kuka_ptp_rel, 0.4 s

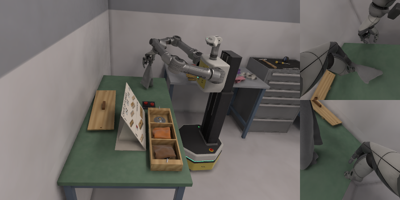R joints 81 86 -71 106 -96 58 -146, 609 -311 163, 0 1 -100, 99 16 0, 17, tips 15 28 134, 16 74 136, 7 47 80, -11 44 71. L joints 100 34 -64 82 -95 71 -151, 602 -122 264, 1 0 -100, -72 69 -1, 0, tips 17 -43 135, 18 -57 136, 7 -48 68, -11 -47 60. Torso joints 610. Base. Camera 828 1554 866, -13 -85 -51, -99 11 7

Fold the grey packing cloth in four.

R: PTP_REL {A1 0.50, A2 -1.88, A3 0.22, A4 0.45, A5 -1.52, A6 0.57, A7 1.87}
R: GRIP(17.1)
L: PTP_REL {A1 -2.25, A2 3.86, A3 -0.52, A4 8.26, A5 -1.95, A6 -0.81, A7 4.87}
L: GRIP(0.2)
